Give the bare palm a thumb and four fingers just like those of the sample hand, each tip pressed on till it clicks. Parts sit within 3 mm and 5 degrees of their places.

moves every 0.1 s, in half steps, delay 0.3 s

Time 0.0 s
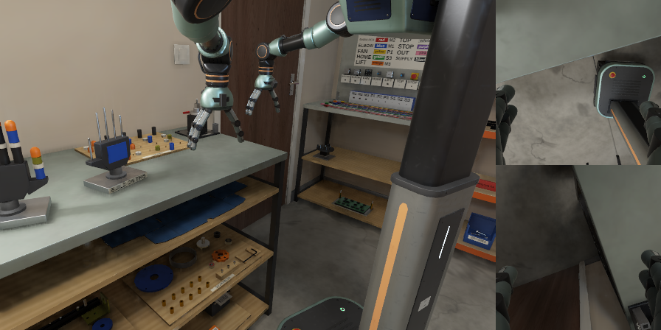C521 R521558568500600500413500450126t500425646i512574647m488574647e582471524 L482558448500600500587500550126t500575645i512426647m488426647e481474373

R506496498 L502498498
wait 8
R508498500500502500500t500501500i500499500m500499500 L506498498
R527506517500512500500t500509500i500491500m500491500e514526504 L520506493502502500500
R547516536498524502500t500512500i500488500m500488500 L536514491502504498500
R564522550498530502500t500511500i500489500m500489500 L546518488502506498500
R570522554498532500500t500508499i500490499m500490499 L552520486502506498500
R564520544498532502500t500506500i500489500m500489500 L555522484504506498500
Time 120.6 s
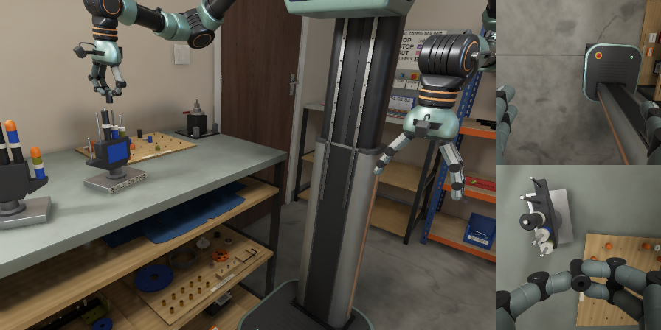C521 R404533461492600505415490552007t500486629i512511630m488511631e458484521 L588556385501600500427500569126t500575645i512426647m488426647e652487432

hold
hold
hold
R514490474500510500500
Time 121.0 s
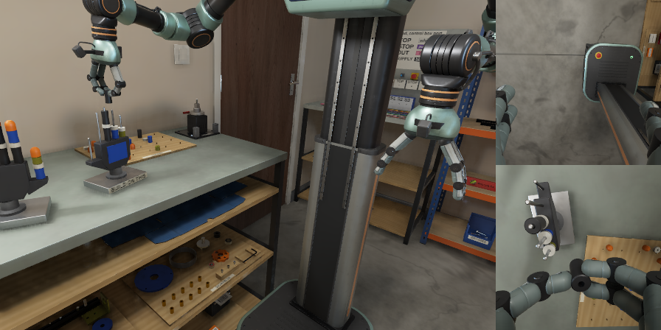C521 R405533462491600505415490552007t500486629i512511630m488511631e459484521 L589556386500600500427501569126t500575645i512426647m488426647e652487432

R529480452500518500500
R534478442500520500500
R527480451500516500500t500506497m500493496
R516488472500510500500
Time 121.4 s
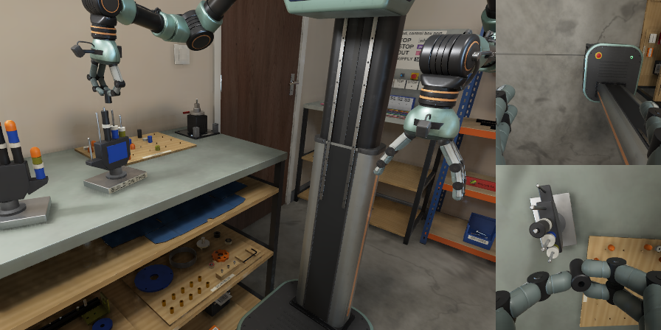C521 R407531457492600505419490557007t500486629i512511630m488511631e459488516 L588556386501600500427501569126t500575645i512426647m488426647e652487432

hold
R502498502
hold
hold
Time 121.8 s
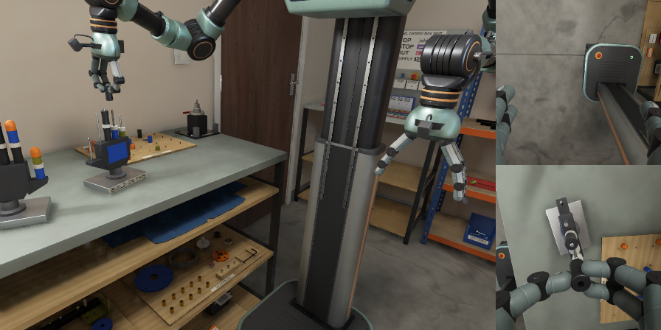C521 R411529451493600506423490564007t500486629i512511630m488511631e461493508 L588556385500600500427500569126t500575645i512426647m488426647e652487432

hold
R504512501502500498500
R506524503
R506526503
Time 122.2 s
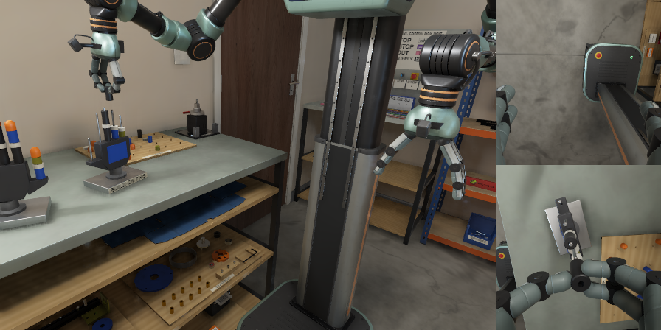C521 R411529451493600506423490563007t500486629i512511630m488511631e461493508 L588556386500600500427501569126t500575645i512426647m488426647e652487432

R501518504
R502514502
R502510500
R502508500
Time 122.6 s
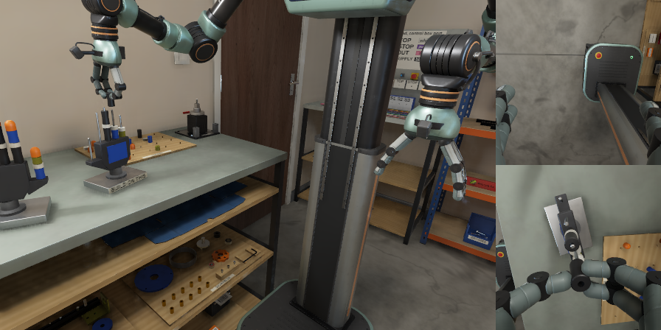C521 R411534451494600507423490563007t500486629i512511630m488511631e463495507 L588556385500600500427500569126t500575645i512426647m488426647e652487432

R502508500
hold
hold
hold
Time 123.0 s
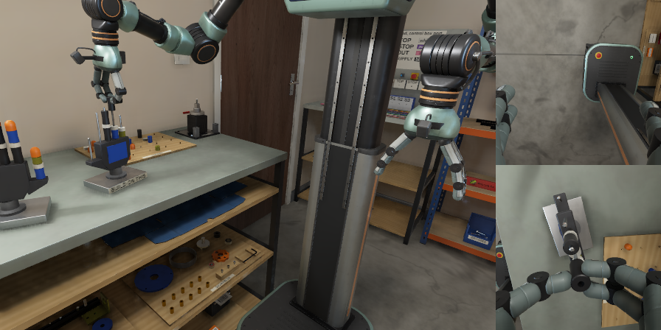C521 R411536451494600507423490563007t500486629i512511630m488511631e464495507 L588556386500600500427500569126t500575645i512426647m488426647e652487432

R502514500
R502528500
R502534500
R500532500
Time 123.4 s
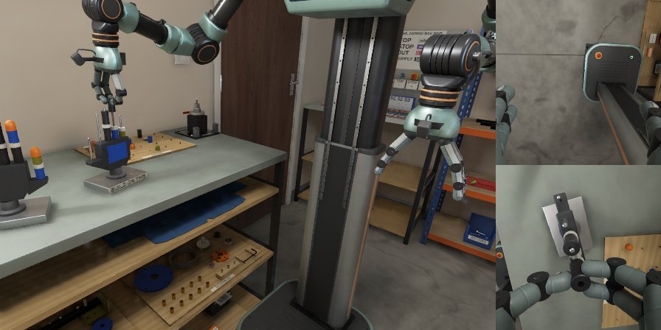C521 R411537451493600507423490563007t500486629i512511630m488511631e464496507 L588556386500600500427500569126t500575645i512426647m488426647e652487432

R502528500
R502520500
R502510500
hold
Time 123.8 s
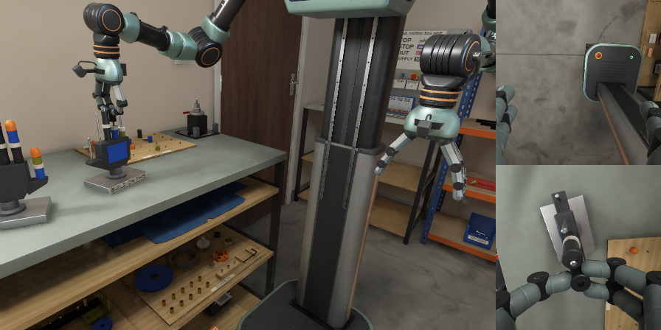C521 R411545451494600507423491563007t500486629i512511630m488511631e467498506 L588556385500600500427500569126t500575645i512426647m488426647e652487432

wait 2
Rt500503499i500497499m500496498
Rt500499500i500499500m500499500
Rt500498500i500502500m500502500
Rt500497500i500503500m500503500
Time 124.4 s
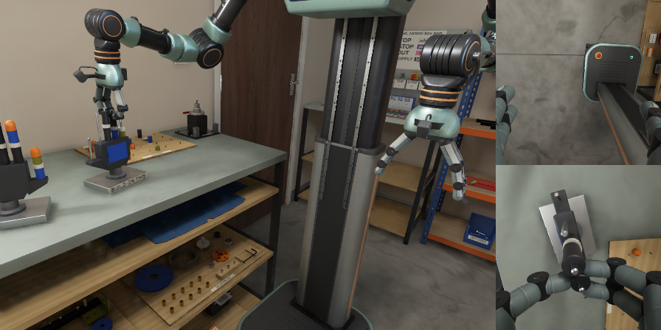C521 R411546451493600507423490563007t500486629i512511630m488511631e468499505 L588556386500600500427500569126t500575645i512426647m488426647e652487432

Rt500496500i500505500m500505500
Rt500495500i500506500m500507500
Rt500497500i500505500
hold
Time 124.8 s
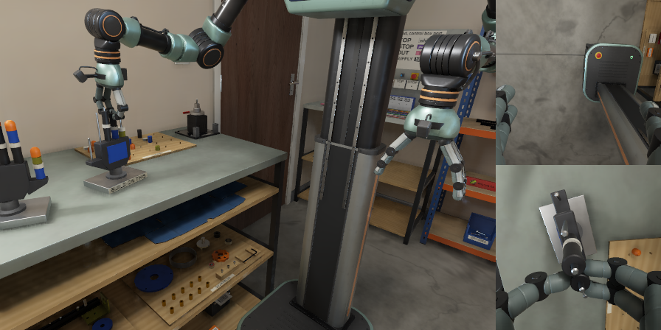C521 R411546451493600507423490563012t500484629i512513631m488513631e468499505 L588556386500600500427500569126t500575645i512426647m488426647e652487432

hold
hold
R501488504
R505470511
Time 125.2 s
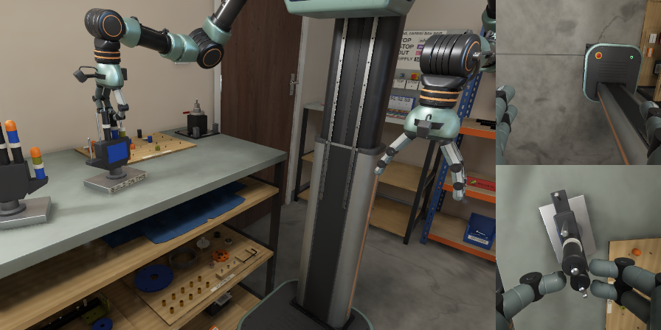C521 R411546451493600507423490563022t500480629i512519631m488519631e468499505 L588556386500600500427500569126t500575645i512426647m488426647e652487432

R504466529500496500500
R501476551500492500500
R496494572500492500500
R488510585500490500500
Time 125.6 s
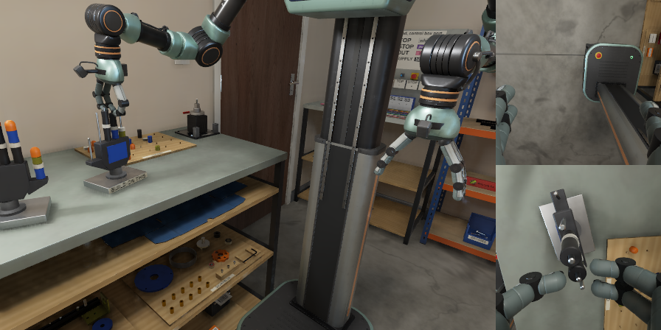C521 R411542454493600507423490563022t500480629i512519631m488519631e466496510 L588556385500600500427500569126t500575645i512426647m488426647e652487432

R481526594500490500500
R477538592498490500500
R473546591498492500500
R473548589500492500500
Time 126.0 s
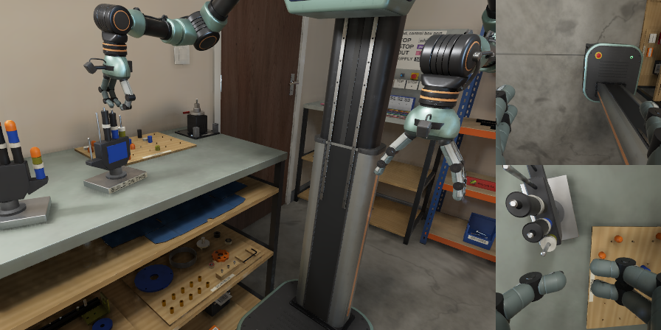C521 R409544471492599507418490557022t500480629i512519631m488519631e462481529 L588556386500600500427500569126t500575645i512426647m488426647e652487432

R473548587500492500500
R473550587500492502500
R471550587500494502500
R473548587500494500500
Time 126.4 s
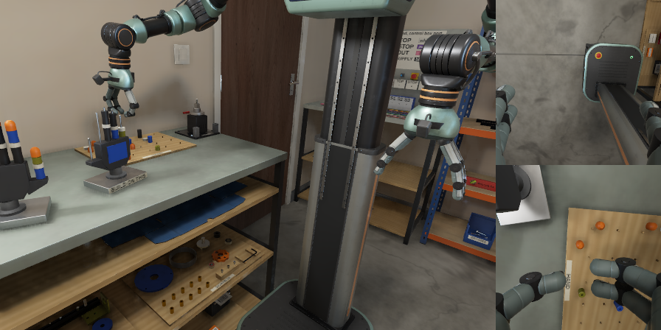C521 R403554490493600506415491552022t500480629i512519631m488519631e461468538 L588556386500600500427500569126t500575645i512426647m488426647e652487432

R473548587500494500500
R473550589
R474548581500496502500
R477542574500496502500
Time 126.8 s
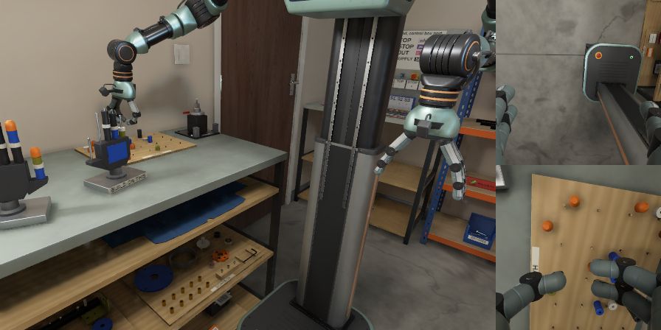C521 R397565509492600505413491548022t500480629i512519631m488519631e462469539 L588556386500600500427500569126t500575645i512426647m488426647e652487432

R481532560
R485526548
R492518531
R496506514
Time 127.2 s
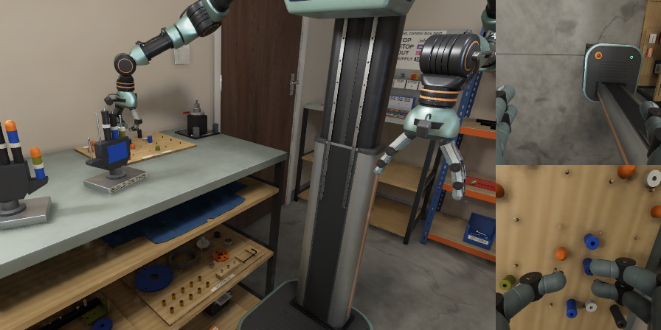C521 R391574525492600504412491546022t500480629i512519631m488519631e463475536 L588556386500600500427501569126t500575645i512426647m488426647e652487432

hold
hold
hold
R504518499500496500500
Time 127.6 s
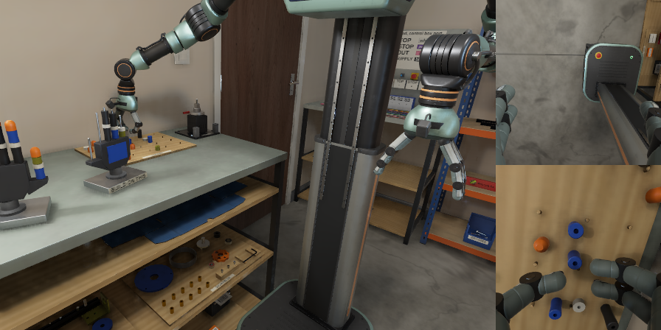C521 R390577529491600504412490546022t500480629i512519631m488519631e463478533 L588556386500600500427501569126t500575645i512426647m488426647e652487432

R504536499500492500500
R505544497
R502536498
R502526498
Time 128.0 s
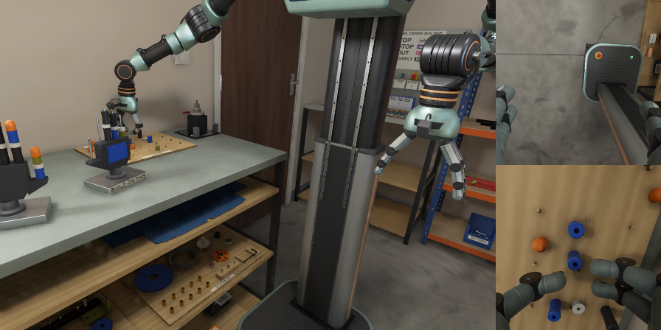C521 R390581529492600504411491544022t500480629i512519631m488519631e463481530 L588556386500600500427501569126t500575645i512426647m488426647e652487432

R502516498
hold
R502500498
hold
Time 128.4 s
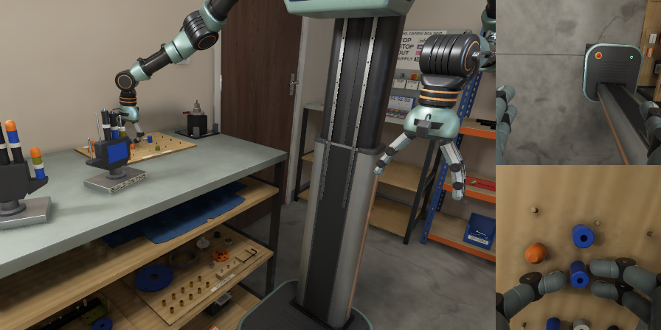C521 R390587529491600504410491543022t500480629i512519631m488519631e462485524 L588556386500600500427501569126t500575645i512426647m488426647e652487432

hold
Rt500506500i500495500m500494500
hold
Rt500505500i500495500m500494500
Rt500503500i500495500m500494499
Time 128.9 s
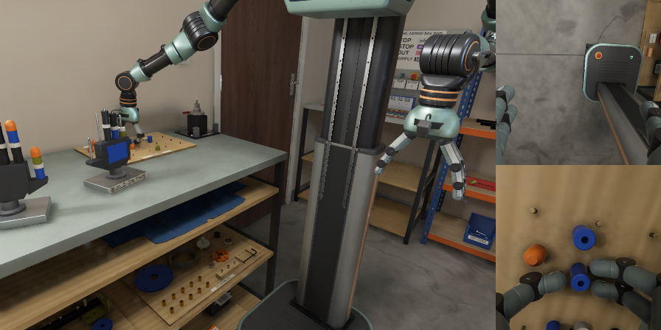C521 R390588528491600504410490543020t500481629i512518631m488518631e462486523 L588556386500600500427501569126t500575645i512426647m488426647e652487432

Rt500502500i500495500m500494499
Rt500498500i500495500m500494500
Rt500501498i500499499m500499499
Rt500505496i500497497m500498497
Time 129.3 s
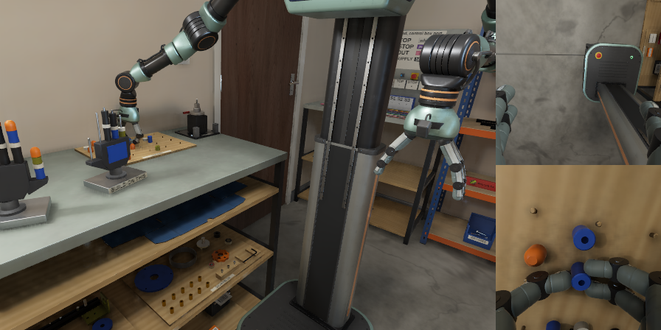C521 R390587528491600504410490543009t500486630i512512631m488511631e462486523 L588556386500600500427501569126t500575645i512426647m488426647e652487432

Rt500508495i500496496m500497496
Ri500496497
R500488498t500507497i500494498m500494498
R501470496
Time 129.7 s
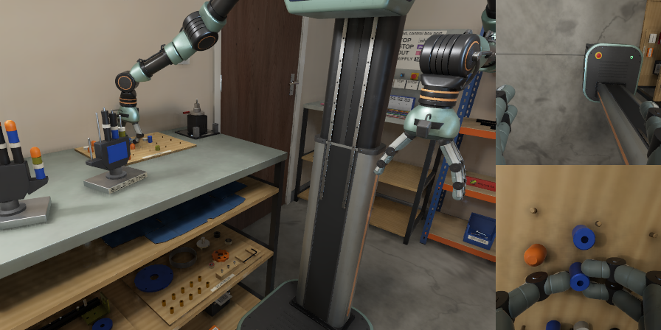C521 R390587529491600504410490543008t500486628i512511630m488511630e462485523 L588556386500600500427501569126t500575645i512426647m488426647e652487432

R504454486i500494497
R508448471500498500500
R509442451500496500500
R510436433500494500500
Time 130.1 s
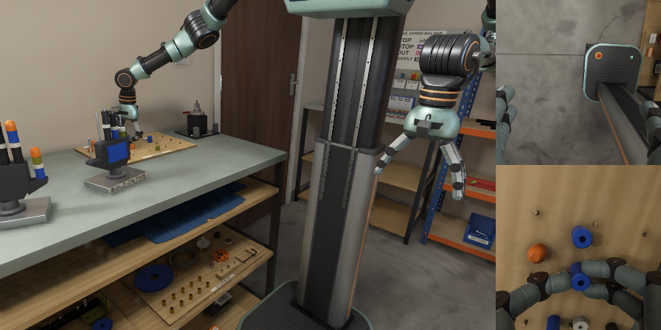C521 R390582527491600504410490543007t500486629i512511631m488511631e463482529 L588556386501600500427501569126t500575645i512426647m488426647e652487432

R513432421500494498500
R514434417500494498500
R512434415498494500500
R512436413498494500500
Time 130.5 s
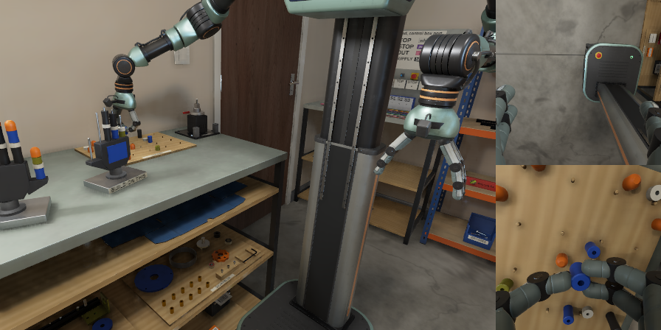C521 R392570515491599504409490540007t500486629i512511631m488511631e463474536 L588556386500600500427501569126t500575645i512426647m488426647e652487432

R513436411500494498500
R512438413500494498500
R513440409
R513442407500496500500
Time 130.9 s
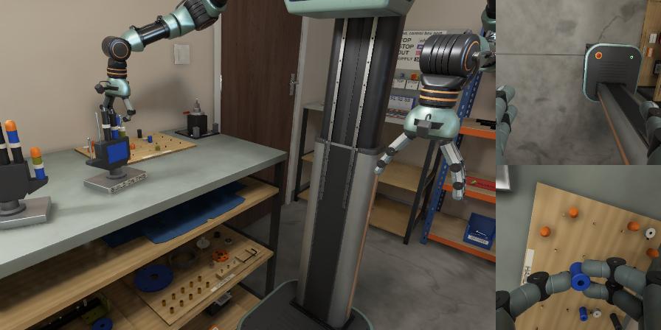C521 R394557497491600504407490536007t500486629i512511631m488511631e460469537 L588556386500600500427501569126t500575645i512426647m488426647e652487432

R514444405500494500500
R514446405500494500500
R514450405500496500500
R514454403500496500500
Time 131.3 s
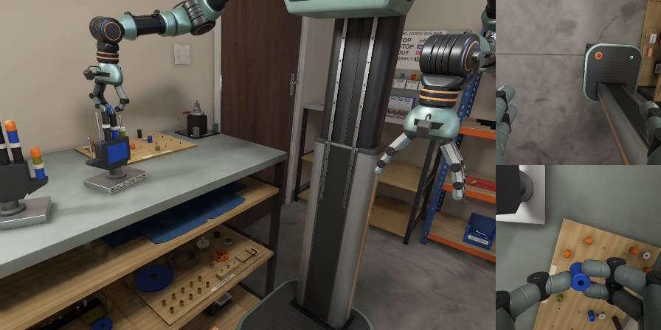C521 R397545478491600504406490532007t500486629i512511631m488511631e459476530 L588556386500600500427501569126t500575645i512426647m488426647e652487432

R514460399500494500500
R514470399
R514480405500496500500
R512486413
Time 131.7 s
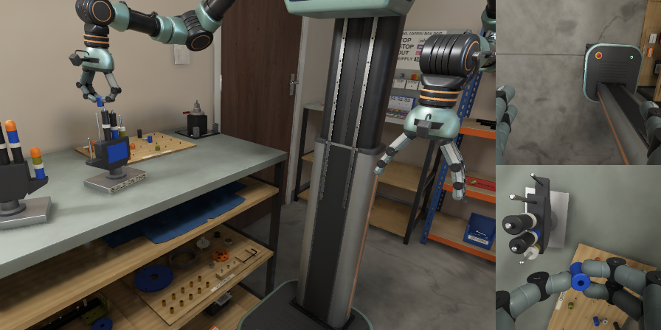C521 R399535457491600503405491529007t500486629i512511631m488511631e459489512 L588556386500600500427501569126t500575645i512426647m488426647e652487432

R511490425500498500500
R510494441
R507496463
R504498484
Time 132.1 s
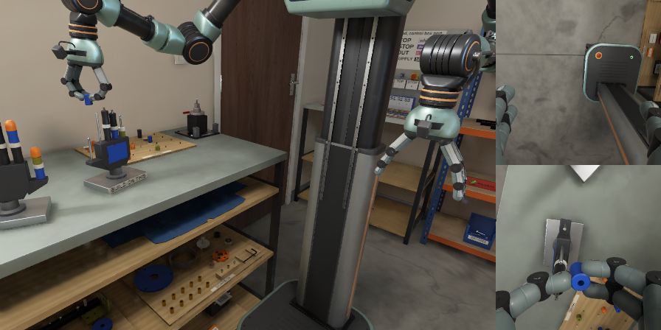C521 R401533440491600503404491527007t500486629i512511631m488511631e460495495 L588556385500600500427501569126t500575645i512426647m488426647e652487432

hold
R502498502
hold
R502510502500500502500
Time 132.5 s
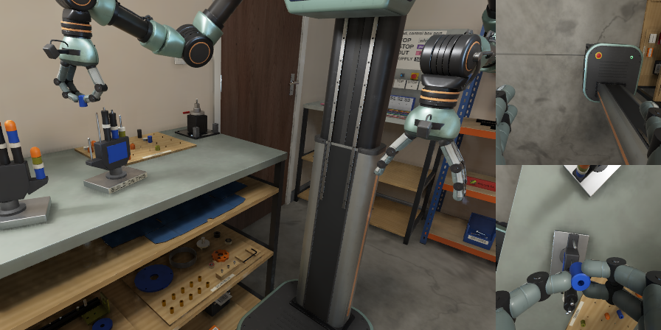C521 R402532433491600503404491527007t500486629i512511631m488511631e462497484 L588556385500600500427500569126t500575645i512426647m488426647e652487432

R501532504
R501548504502500502500
R501554504
R502552502
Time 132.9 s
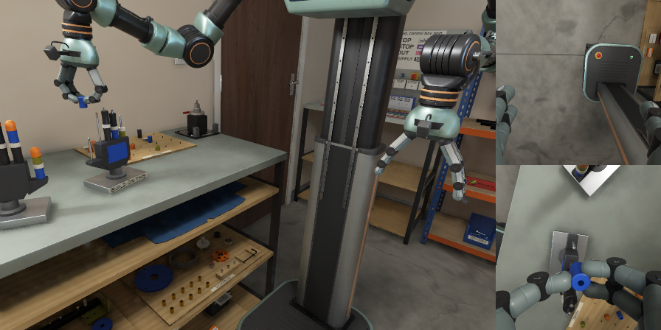C521 R402535433491600503404490527007t500486629i512511631m488511631e463498485 L588556385500600500427500569126t500575645i512426647m488426647e652487432

R502550502500500502500
R502544502
R502530500
R502518500
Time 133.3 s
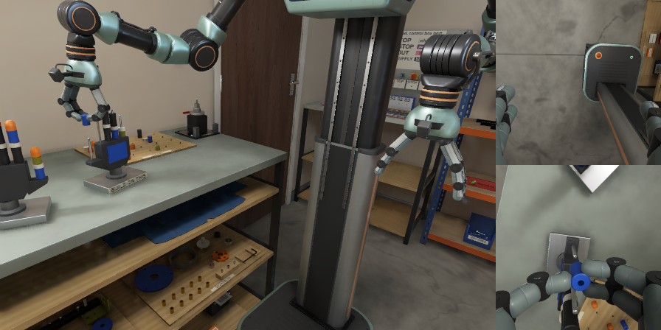C521 R402547434490599504404489527007t500486629i512511631m488511631e466501484 L588556385500600500427500569126t500575645i512426647m488426647e652487432

R502510500
R502508502
R502508502
R502506502
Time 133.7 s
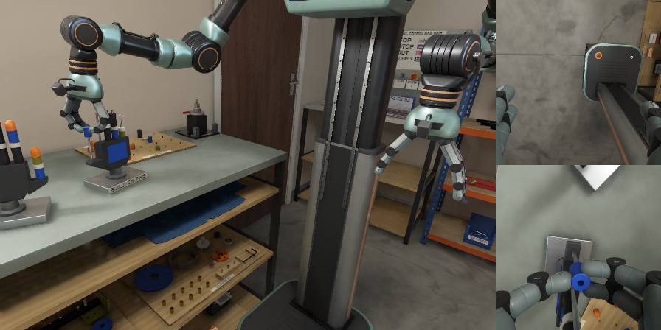C521 R402552434490599504404489527007t500486629i512511631m488511631e467501484 L588556385500600500427500569126t500575645i512426647m488426647e652487432

R502502500
hold
hold
hold
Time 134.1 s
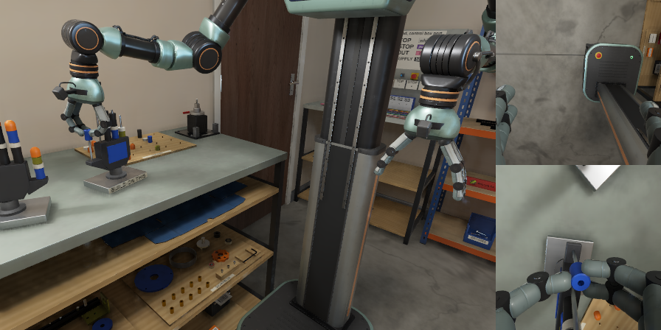C521 R402554434490599504404489527007t500486629i512511631m488511631e468502484 L588556385500600500427500569126t500575645i512426647m488426647e652487432

hold
Rt500506498i500493496m500494496
R502498502
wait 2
R502518502
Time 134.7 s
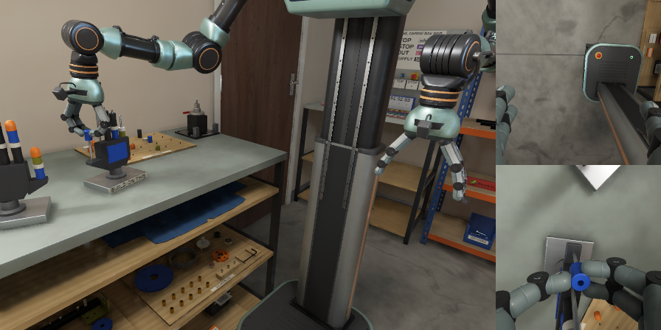C521 R402554434489599504404489527007t500486629i512511631m488511631e468502484 L588556385500600500427500569126t500575645i512426647m488426647e652487432

R502538502
R502548502
R500548502
R500540502
